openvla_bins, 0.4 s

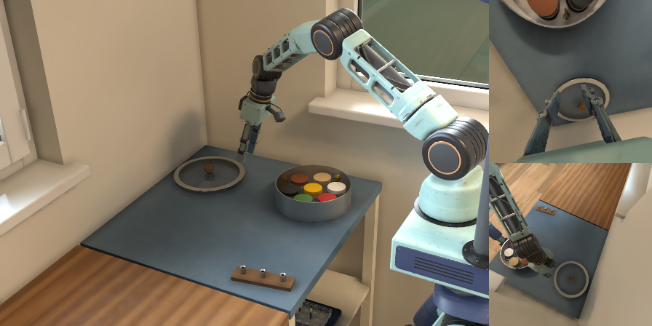R 6 -36 1944, -20 80 57, -45 44 -78, 48. Base. Camera 990, -5 -88 -47

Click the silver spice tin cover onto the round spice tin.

65 125 151 138 141 152 89 128 128 128
